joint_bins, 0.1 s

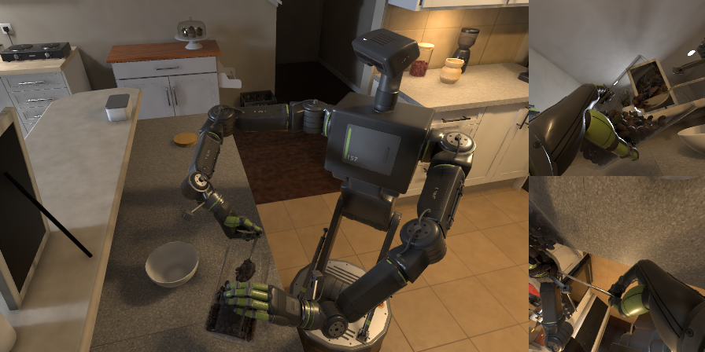R joints 92 56 -103 82 -36 73 -95, 476 -183 1058, -26 96 -5, 7 -4 -100, 0, tips 15 37 124, 23 48 125, 7 48 123, -10 43 56, -22 41 51. L joints 75 3 -115 36 -105 -55 -142, 675 -106 1059, 41 -88 -24, -29 12 -95, 96, tips 19 14 122, 19 -111 120, 3 -109 124, -13 -109 119, -28 -103 103. Torso joints 472. Camera 1005 161 1727, -69 -42 -60, -52 85 0

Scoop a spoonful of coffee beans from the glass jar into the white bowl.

128 128 128 128 128 128 128 0 128 128 128 128 128 128 128 127 127 128 128 128 128 128 128 128 128 128 128 128 128 128 248 128 128 128 128 128 128 128 128 128 128 128 128 128 128 128 128
